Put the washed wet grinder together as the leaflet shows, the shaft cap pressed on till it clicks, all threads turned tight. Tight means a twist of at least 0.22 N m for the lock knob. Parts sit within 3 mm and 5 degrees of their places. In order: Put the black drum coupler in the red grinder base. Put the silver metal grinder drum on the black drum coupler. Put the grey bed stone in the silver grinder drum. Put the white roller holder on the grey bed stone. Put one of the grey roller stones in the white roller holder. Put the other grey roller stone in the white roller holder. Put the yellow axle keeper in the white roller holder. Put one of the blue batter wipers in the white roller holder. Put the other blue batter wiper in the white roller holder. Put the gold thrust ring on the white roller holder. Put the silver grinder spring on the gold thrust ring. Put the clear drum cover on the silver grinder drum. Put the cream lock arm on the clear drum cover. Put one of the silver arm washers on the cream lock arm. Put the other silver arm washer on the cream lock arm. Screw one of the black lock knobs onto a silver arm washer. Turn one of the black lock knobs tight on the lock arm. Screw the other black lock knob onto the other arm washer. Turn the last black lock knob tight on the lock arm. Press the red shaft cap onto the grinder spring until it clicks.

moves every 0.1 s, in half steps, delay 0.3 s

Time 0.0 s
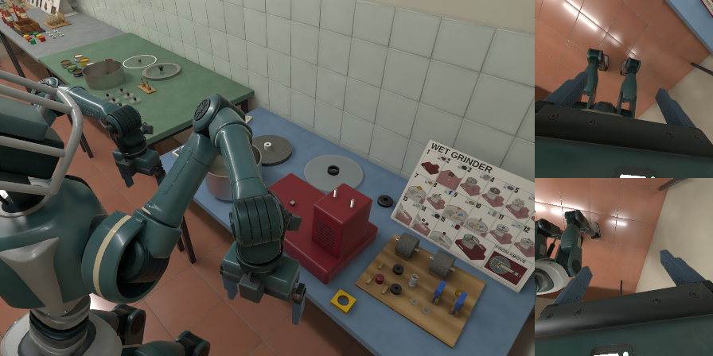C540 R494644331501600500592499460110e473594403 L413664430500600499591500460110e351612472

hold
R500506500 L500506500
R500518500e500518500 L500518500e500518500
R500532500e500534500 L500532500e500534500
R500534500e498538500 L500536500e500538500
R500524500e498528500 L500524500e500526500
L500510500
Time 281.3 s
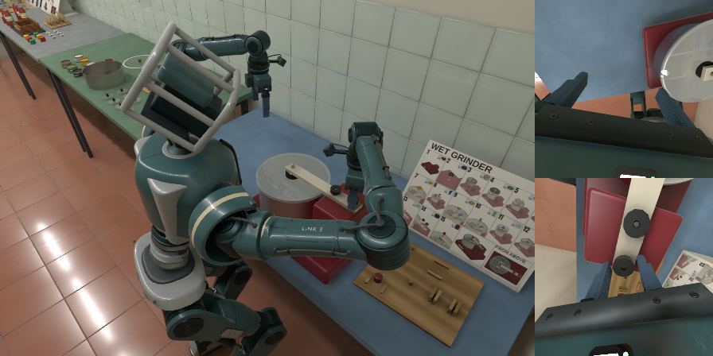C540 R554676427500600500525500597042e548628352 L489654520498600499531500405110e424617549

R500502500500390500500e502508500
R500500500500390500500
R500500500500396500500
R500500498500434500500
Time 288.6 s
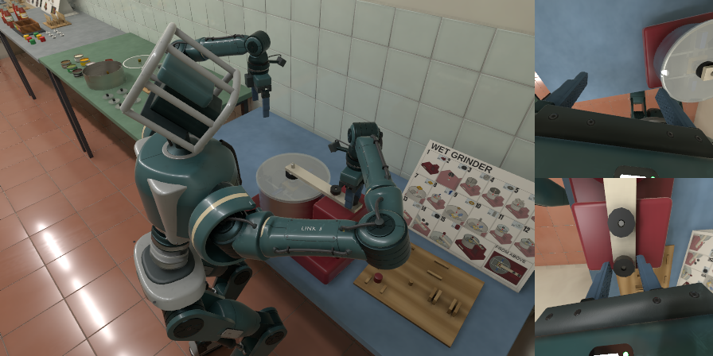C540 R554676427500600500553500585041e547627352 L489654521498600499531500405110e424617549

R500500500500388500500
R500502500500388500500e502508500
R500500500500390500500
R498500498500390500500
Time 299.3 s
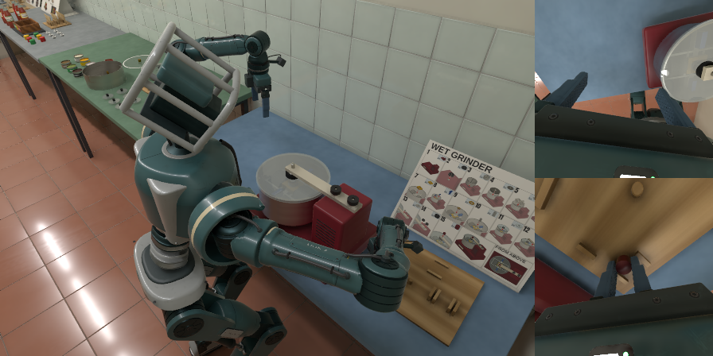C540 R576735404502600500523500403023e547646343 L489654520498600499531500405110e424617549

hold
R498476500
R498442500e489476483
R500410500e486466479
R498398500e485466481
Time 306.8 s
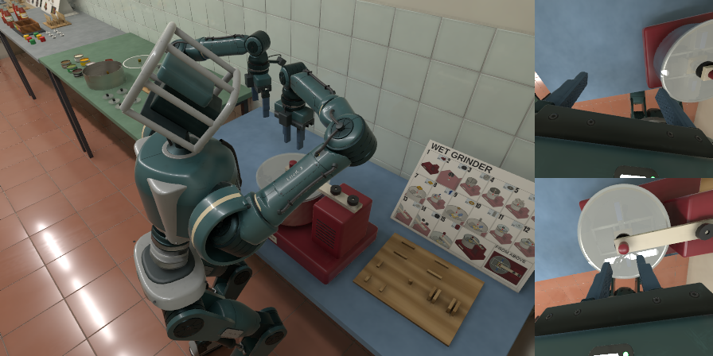C540 R515655469501600502569501427040e538603397 L489654520498600499531500405110e424617549

hold
hold
hold
hold
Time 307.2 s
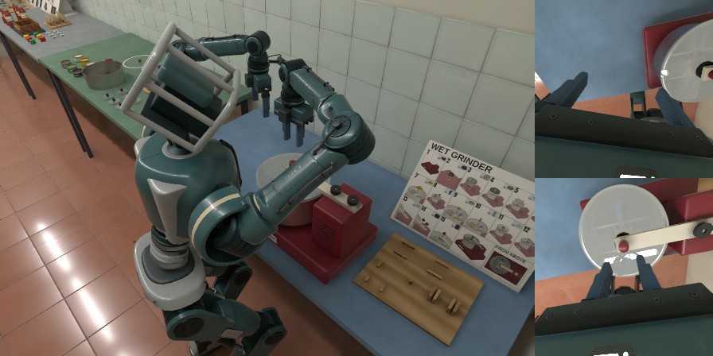C540 R515654469501600501569500427040e537603397 L489654520498600499531500405110e424617549

hold
hold
hold
hold
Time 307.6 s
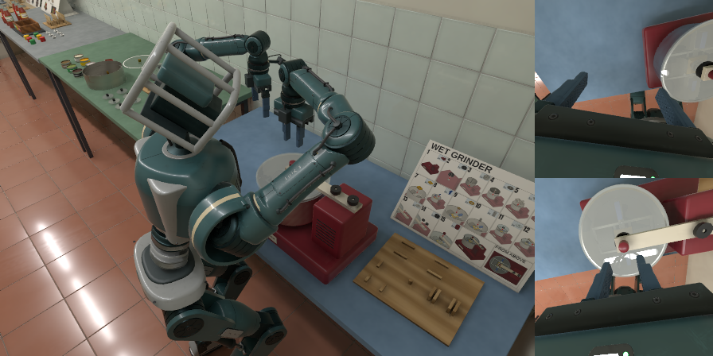C540 R515654469501600501569500427040e537603397 L489654520498600499531500405110e424617549

done
